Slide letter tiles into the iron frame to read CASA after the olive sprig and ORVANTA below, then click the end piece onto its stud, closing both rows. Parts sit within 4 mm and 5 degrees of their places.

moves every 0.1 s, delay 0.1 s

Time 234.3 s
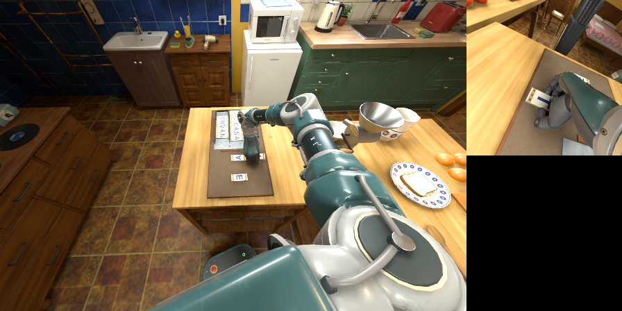C556 R531667359527596499497500400020t517521606i517568607m506544573r490540565l479539559e546571330 E478556

R500498497t500507499i501493498m500500497r500500497l501501497
R501493497m500500497r500500497l501501497
R501485497t500505498i501493498m500500497
R499480498499502500500t500503498i501495498m500500497r500500497l500500498
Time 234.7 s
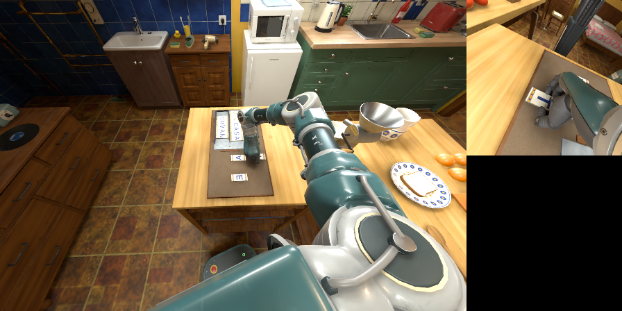C556 R531665359527596498497499400018t517523607i517568608m506544569r490540561l479540555e547570330 E478556

R494482501497511500500t500502499i501496499m500500497l500500498
R490486503494521501500t499502499m500500497r499501498
R488491504492528502500l500501499
R487494504492531503500t499502498i500495498r499502500
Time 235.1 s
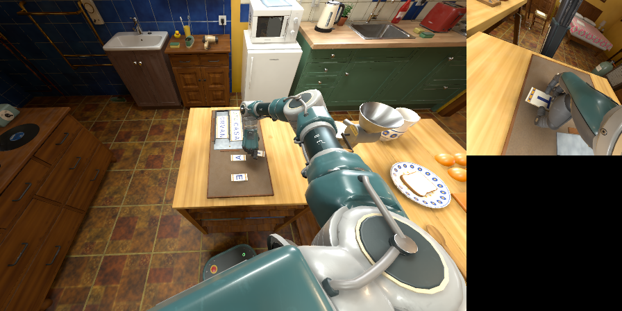C556 R528658360526596490481495402018t518523607i517568608m506544566r490540559l479540553e547568331 E478556

R487496504492532504500i501494498r500502499
R487496503492532505500t500503498m500501499l500501499
R487496502493532506500t500504498i501493497r500501498
R487496502494532506500t500505498i501492497m500501498l500501499
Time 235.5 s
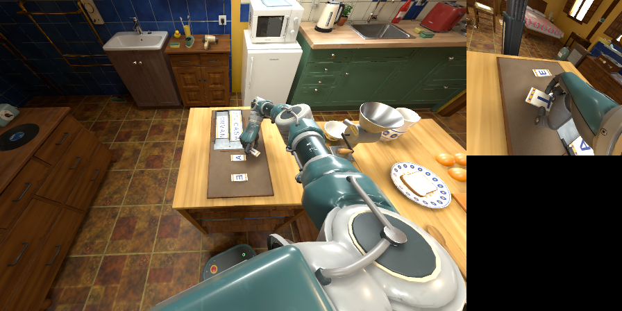C556 R521657361507594467435479427018t517523607i518568608m506545564r490542558l478541552e543577328 E478556

R488496502496532506500i501491497l500500499
R487496502497532507500t500506498r500501499l500500499
R486496503498533507500
R485497503499533506500e545493486
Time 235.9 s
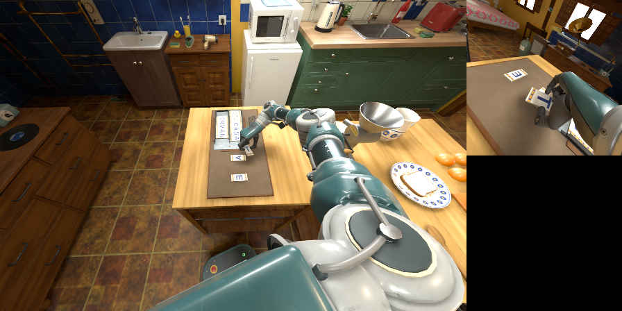C556 R515655363482591463411469467019t517523607i517568608m506545563r490543556l478541551e557578326 E478556

R484496503500533505500
R483497503501534504500
R483499503501534502500
R482499503501534501500
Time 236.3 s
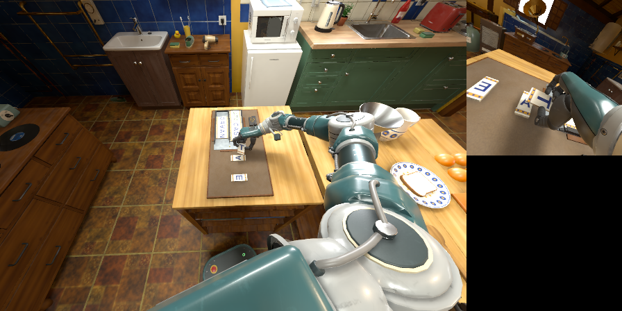C556 R507655366461589477408464513019t517523607i517568608m506545563r490543556l478542551e576575319 E478556

R481500503501534499500
R481500504499533496500
R480501504497533494500
R479502504496532493500
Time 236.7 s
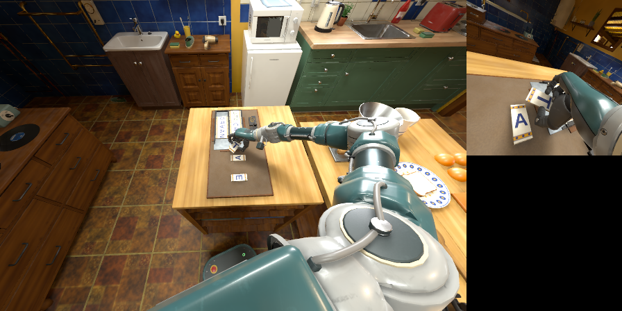C556 R499656370458591496424468556019t517523607i517568608m506545563r490543556l478542551e585573313 E478556

R478503504493531493500
R478504504491531493500e475491520
R479504504489531493500e470496520
R480505503489530493500e467498519
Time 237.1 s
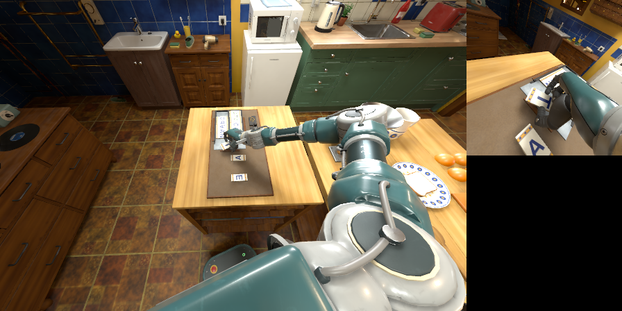C556 R491658373468595502457483588019t517523607i517568608m506545563r490543556l478542551e579570319 E478556

R482504503490526495500
R485504502491521497500
R490504501494514498500
R494504500497508499500t499505497i501493497
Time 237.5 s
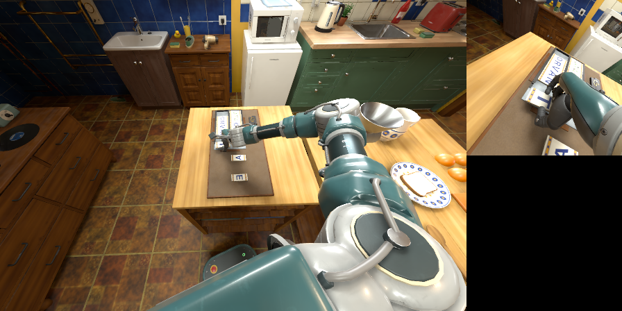C556 R484660375474596498491499600019t517523607i517568608m506545563r490543556l478542551e567570325 E478556

R497503499499504499500t499502498i501495498
Rm500500501r500499501l501500501
Ri501495498m500499502
Rr500499502l501499502
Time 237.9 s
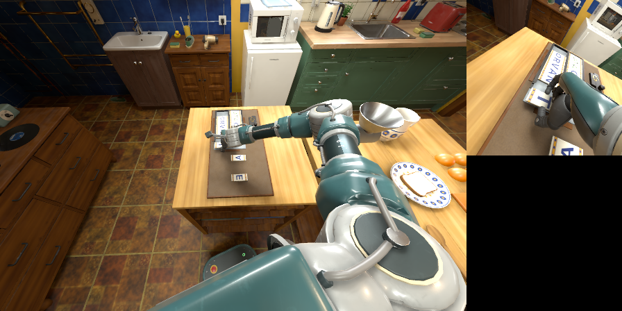C556 R484662375475597498496501600019t517523607i517568608m506545563r490543557l478541551e564571326 E478556

Rm500499502
R499502500
R499505501
R500508501500500501500
R500509501
